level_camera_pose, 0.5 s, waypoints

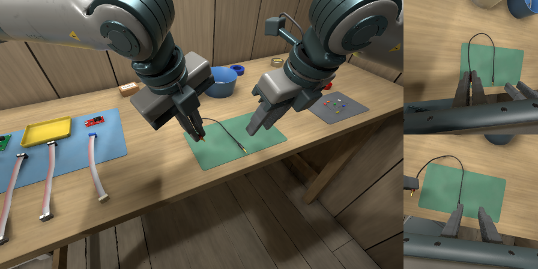R 136 300 335, -15 95 29, 89 0 46, 36. L -11 296 308, 24 93 27, 75 -35 56, 6. Base. Head 0 44. Camera 367, 0 70 72, 100 0 0
R534575334485595529589500546036 L497574327524593527575465556006 B500500500 E500500

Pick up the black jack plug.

R526576329485595528589500546036 L496573327530592526572460557001 E500499
